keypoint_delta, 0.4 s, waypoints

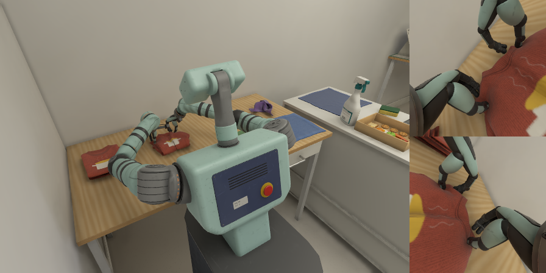R -212 715 1161, 0 100 1, -91 0 42, 17, tips 12 24 105, 18 53 106, 3 54 106. L -307 724 1082, 0 100 0, 41 0 -91, 21, tips 13 -22 104, 18 -55 105, 3 -55 105. Base. Camera 1523, -2 55 84, 100 4 0

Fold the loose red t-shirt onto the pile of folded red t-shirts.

R502501499486500507514500494t500507500i500490500m500490500 L501504496495500510504500490t500496500i500507500m500508500 B500500500
